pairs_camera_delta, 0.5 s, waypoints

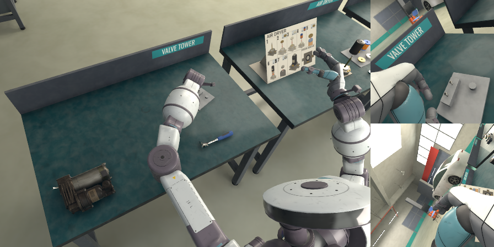R 533 -266 1073, -77 -59 25, 63 -63 45, 119, tips 21 -14 152, 30 130 154, 6 130 155. L 24 -164 1435, -8 60 80, 16 80 -58, 8, tips 24 -38 133, 26 -79 135, 8 -54 93. Base. Camera 1134, 5 -58 -81

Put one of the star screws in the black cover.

R: position x=+0 y=+0 z=+0 rotation rx=+0.1 ry=-0.1 rz=-0.1 | L: position x=+21 y=-21 z=+25 rotation rx=+1.3 ry=+1.1 rz=-0.6 grip=-1 thumb thumb_x=+0 thumb_y=+1 thumb_z=+0 index index_x=+0 index_y=+1 index_z=+0 middle middle_x=+0 middle_y=+1 middle_z=+0 | base forward=+0 left=+0 turn_left=+0.0
